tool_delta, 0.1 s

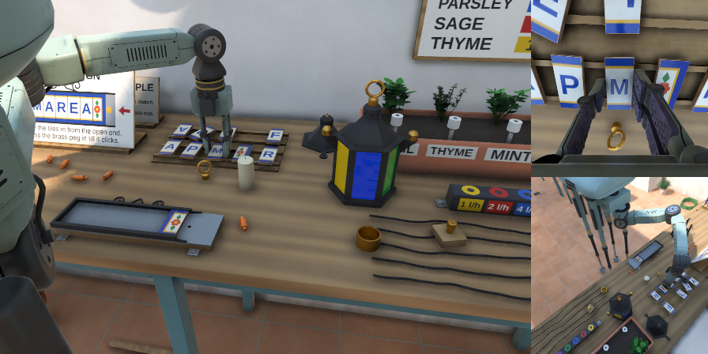R -131 449 818, 0 100 0, 99 0 -15, 34. Base. Camera 482, -2 55 83, 100 3 0

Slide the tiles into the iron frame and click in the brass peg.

R500500500500500500490 B500500500
